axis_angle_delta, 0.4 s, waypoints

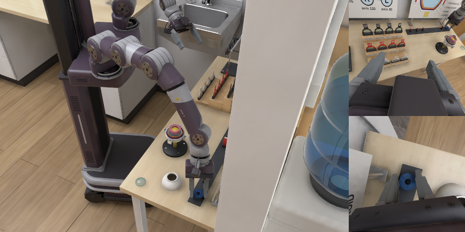R 460 -602 34, 3 -37 -93, -100 -8 0, 37. L 382 51 244, 53 -65 -54, -73 -68 11, 94. Base. Camera 455 -1317 1062, -8 73 -68, 99 10 -1

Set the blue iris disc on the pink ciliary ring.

right position: -1.7 3.7 5.9; rotation: 0.05 0.03 1.00 1.3; gripper: 3.4
left position: 0.0 0.0 0.0; rotation: -1.00 0.07 -0.01 0.1
base: 0.0 0.0 0.0
